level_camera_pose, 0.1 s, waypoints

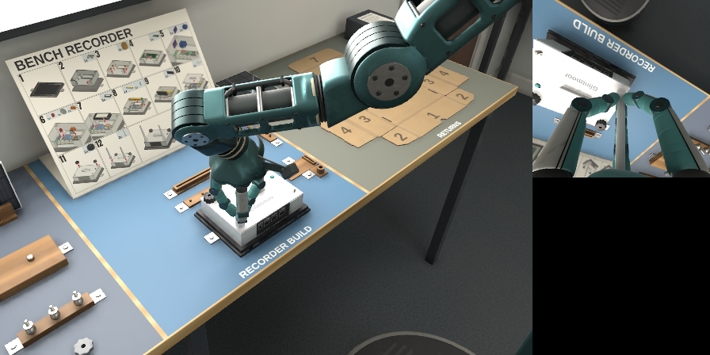R -44 596 603, 0 100 1, -75 1 -66, 6, tips 0 -11 152, 10 6 151, -9 5 152. Base. Camera 1486, 0 65 76, 100 -1 0
R489649401500600501425501434006t500500500i500500500m500500500 B500500500

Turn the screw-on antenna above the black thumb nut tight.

R489649401500600500402500480000t500511495i486492491m515491491 B499500500
